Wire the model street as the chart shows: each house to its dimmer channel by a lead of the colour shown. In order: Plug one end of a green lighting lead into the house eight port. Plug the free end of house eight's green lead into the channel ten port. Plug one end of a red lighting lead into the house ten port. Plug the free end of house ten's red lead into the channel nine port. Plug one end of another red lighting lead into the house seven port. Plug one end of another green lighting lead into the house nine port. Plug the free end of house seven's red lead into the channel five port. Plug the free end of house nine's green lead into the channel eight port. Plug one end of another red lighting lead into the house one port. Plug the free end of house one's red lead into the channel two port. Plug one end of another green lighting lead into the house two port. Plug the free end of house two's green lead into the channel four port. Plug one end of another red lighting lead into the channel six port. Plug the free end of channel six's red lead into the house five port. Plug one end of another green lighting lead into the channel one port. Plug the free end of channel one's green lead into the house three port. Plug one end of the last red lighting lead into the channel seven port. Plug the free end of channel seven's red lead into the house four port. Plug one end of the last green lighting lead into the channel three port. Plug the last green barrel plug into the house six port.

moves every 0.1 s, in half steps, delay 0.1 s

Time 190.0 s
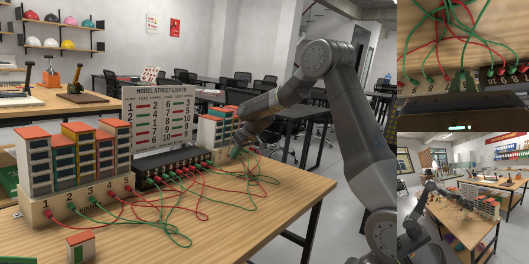C515 R543600529465586537427499432012e583493432

R478528520
R488514507
R494504502500500500500
R499500498
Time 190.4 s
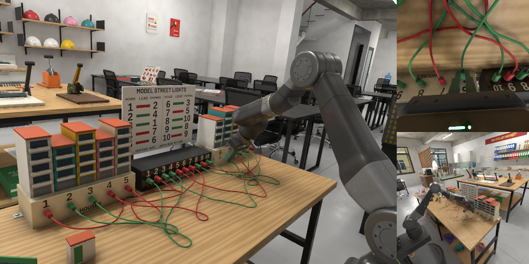C515 R539605534463586535430500428012e580500439

hold
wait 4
R499496496
hold
hold
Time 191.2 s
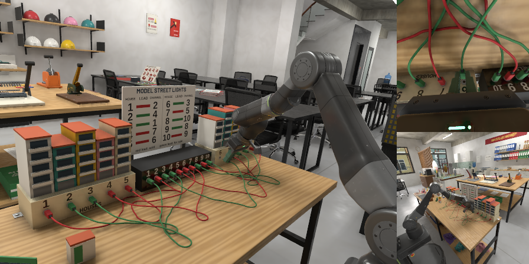C515 R539605534463586535430499428012e580501439

hold
R494496505
R488494510
R485496510
R488498510
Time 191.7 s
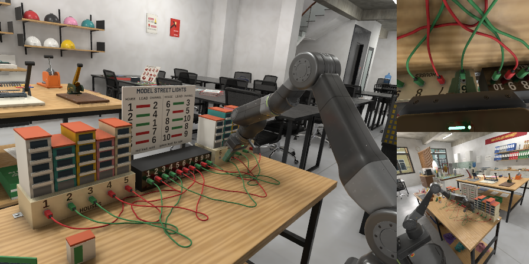C515 R537605535463586535430500428012e579502440

R488498510
R486498511
R483498514
R480498516
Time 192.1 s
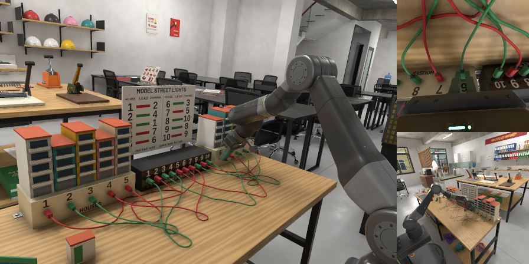C515 R536605537464586535430499428012e578503441

R481498518
hold
hold
R495498504
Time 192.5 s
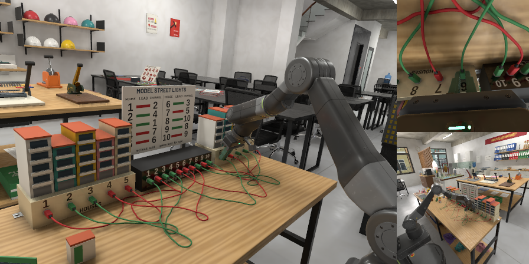C515 R535605538464587534430499428012e577505442

R502498496505500503510
R503498495504500502508
hold
hold
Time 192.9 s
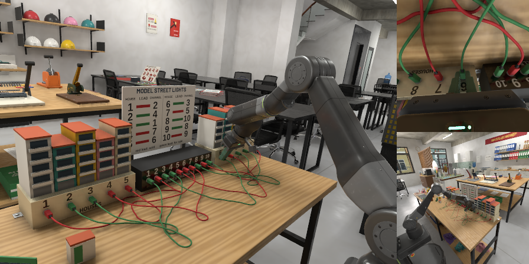C515 R535605537463586535430500428020e577504441

R502492496
R510470490
R518442478500500500540
R533416455500500500540
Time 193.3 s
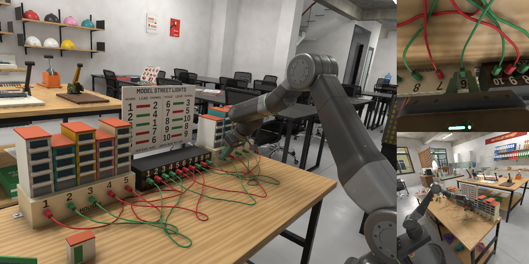C515 R536601536463586536430500428020e578502440

R545404431500500500540
R553410409499500498540
R554426395499500498540
R553438393499500498540
